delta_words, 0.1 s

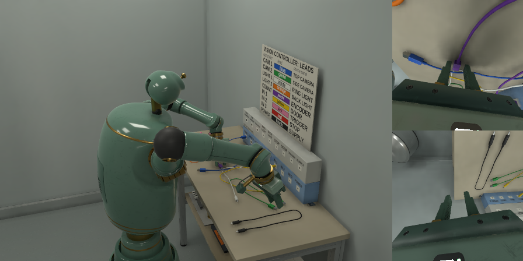R 242 749 1099, 37 91 22, -51 0 86, 31. L 95 946 1730, 12 91 -41, 96 0 27, 30. Base. Camera 1766, -1 40 91, 100 3 0

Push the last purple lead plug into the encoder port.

R right 0 L down 4 B500500500
